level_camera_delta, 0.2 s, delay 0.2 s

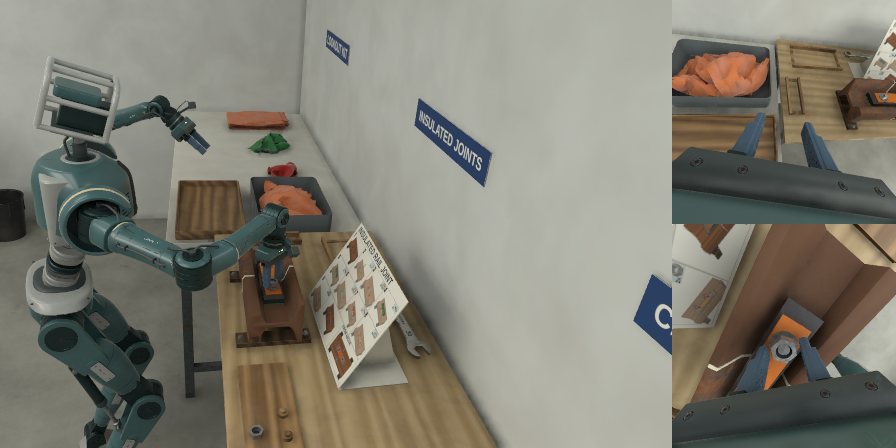R -105 884 1371, 0 100 0, -52 0 -85, 41. L -414 698 1921, 75 66 -1, -1 -1 -100, 50. Base. Camera 1018, 4 45 89, 100 -9 0

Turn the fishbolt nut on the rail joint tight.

R500500500501398500500 L500500500 B500500500
